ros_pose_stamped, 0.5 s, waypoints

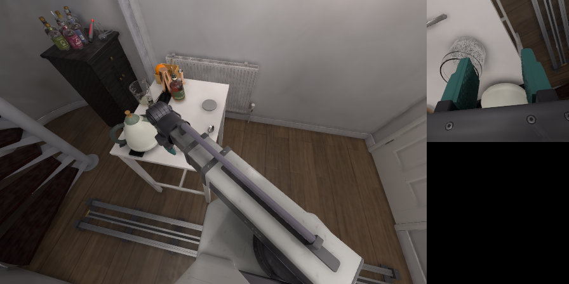R 320 406 1141, -4 -11 -99, -95 31 0, 50. Base. Camera 22 184 1718, 51 11 -85, 21 -98 0
pose: {position: {x: 0.3205, y: 0.4059, z: 1.1405}, orientation: {x: 0.586, y: -0.808, z: 0.033, w: 0.048}}
gripper: {position: 0.0502}
base: {forward: 0.0000, left: 0.0000, turn_left: 0.000}

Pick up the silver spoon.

pose: {position: {x: 0.3659, y: 0.3419, z: 1.1484}, orientation: {x: 0.817, y: -0.553, z: 0.135, w: 0.088}}
